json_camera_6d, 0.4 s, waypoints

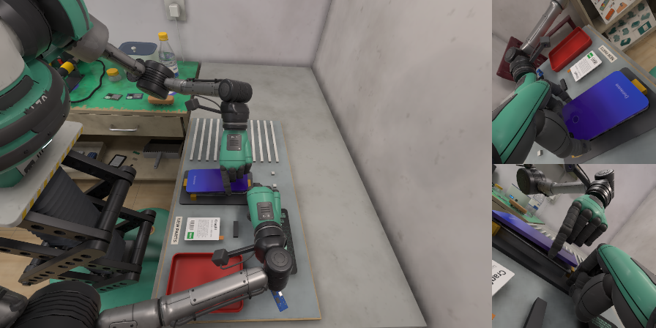R 13 89 602, -12 1 99, -4 -100 1, 0, tips 21 44 81, 18 48 125, 6 44 74, -10 40 66, -22 38 60. L -47 38 603, -6 66 75, -3 -75 66, 46, tips 15 -6 125, 12 -89 124, 6 -44 63, -10 -42 56, -22 -42 51. Base. Camera 538, 6 -65 -75
{"right": {"position": [0.013, 0.089, 0.602], "rotation": [-0.992, 0.035, -0.123, -0.036, -0.999, 0.009], "gripper": 0.000, "thumb": [0.021, 0.044, 0.081], "index": [0.018, 0.048, 0.125], "middle": [0.006, 0.044, 0.074], "ring": [-0.010, 0.040, 0.066], "little": [-0.022, 0.038, 0.060]}, "left": {"position": [-0.047, 0.038, 0.603], "rotation": [-0.998, -0.014, -0.064, -0.031, -0.753, 0.657], "gripper": 0.046, "thumb": [0.015, -0.006, 0.125], "index": [0.012, -0.089, 0.124], "middle": [0.006, -0.044, 0.063], "ring": [-0.010, -0.042, 0.056], "little": [-0.022, -0.042, 0.051]}, "base": [0.000, 0.000, 0.000]}

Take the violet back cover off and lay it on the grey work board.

{"right": {"position": [0.013, 0.098, 0.610], "rotation": [-0.992, 0.028, -0.125, -0.031, -0.999, 0.024], "gripper": 0.000, "thumb": [0.021, 0.044, 0.081], "index": [0.020, 0.035, 0.119], "middle": [0.006, 0.044, 0.074], "ring": [-0.010, 0.040, 0.066], "little": [-0.022, 0.038, 0.059]}, "left": {"position": [-0.045, 0.036, 0.599], "rotation": [-0.998, -0.016, -0.067, -0.032, -0.754, 0.656], "gripper": 0.030, "thumb": [0.018, -0.052, 0.115], "index": [0.019, -0.043, 0.113], "middle": [0.006, -0.045, 0.063], "ring": [-0.010, -0.042, 0.056], "little": [-0.021, -0.041, 0.052]}, "base": [0.000, 0.000, 0.000]}
